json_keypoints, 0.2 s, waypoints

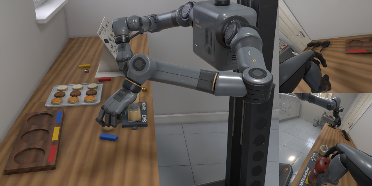R 431 -101 1034, -19 6 -98, 41 91 -2, 32, tips 17 12 124, 26 76 125, 6 45 63, -14 43 56. L 600 334 1031, 8 -20 -98, -87 -50 3, 12, tips 17 -26 108, 26 -66 109, 6 -44 75, -13 -40 66. Base. Camera 751 1387 1610, -21 -89 -41, -97 25 -6
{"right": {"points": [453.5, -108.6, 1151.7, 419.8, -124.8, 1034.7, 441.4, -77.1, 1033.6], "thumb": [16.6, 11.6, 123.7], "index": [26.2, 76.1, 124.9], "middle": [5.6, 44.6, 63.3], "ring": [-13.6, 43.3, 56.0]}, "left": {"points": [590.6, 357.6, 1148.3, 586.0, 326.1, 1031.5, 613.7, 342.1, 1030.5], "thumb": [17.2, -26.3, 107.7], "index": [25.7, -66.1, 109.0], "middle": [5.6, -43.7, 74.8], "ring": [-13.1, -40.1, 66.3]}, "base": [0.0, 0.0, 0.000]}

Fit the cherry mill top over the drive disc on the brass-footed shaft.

{"right": {"points": [453.3, -108.2, 1144.6, 422.8, -117.5, 1027.5, 438.1, -83.6, 1026.7], "thumb": [18.7, 25.5, 122.7], "index": [25.2, 62.4, 122.0], "middle": [5.6, 44.6, 63.2], "ring": [-13.5, 43.3, 56.0]}, "left": {"points": [590.6, 357.5, 1148.3, 585.7, 325.9, 1031.5, 614.0, 342.2, 1030.5], "thumb": [17.0, -25.8, 107.5], "index": [26.1, -66.1, 109.0], "middle": [5.6, -43.7, 74.9], "ring": [-13.3, -40.1, 66.4]}, "base": [-0.1, 0.0, 0.000]}
